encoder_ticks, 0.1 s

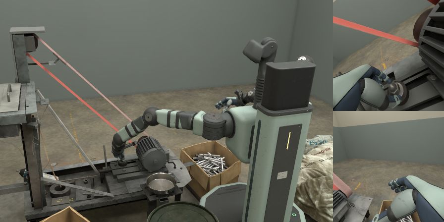R joints 142 33 37 135 9 27 18, 453 -18 344, 7 76 -65, 99 -10 -1, 81, tips 13 -10 103, 18 89 104, 3 90 105, -11 90 102. L joints 92 43 -16 52 -42 -4 -2, 535 522 63, 8 -28 -96, -97 -25 -1, 19, tips 13 -17 105, 13 -61 105, 6 -37 57, -9 -34 50. Torso joints 270. Camera -1194 868 1130, 87 -30 -40, -32 -95 3
3663,2424,2468,3583,2151,2352,2256,81,13,-10,103,18,89,104,3,90,105,-11,90,102,3098,2540,1866,2638,1565,2003,2020,19,13,-17,105,13,-61,105,6,-37,57,-9,-34,50,270

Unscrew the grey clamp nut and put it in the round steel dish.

3663,2424,2468,3584,2151,2353,2256,81,13,-10,103,18,89,104,3,90,105,-11,90,102,2977,2551,1890,2408,1441,1879,1910,20,13,-17,105,13,-61,105,6,-38,61,-9,-34,55,270
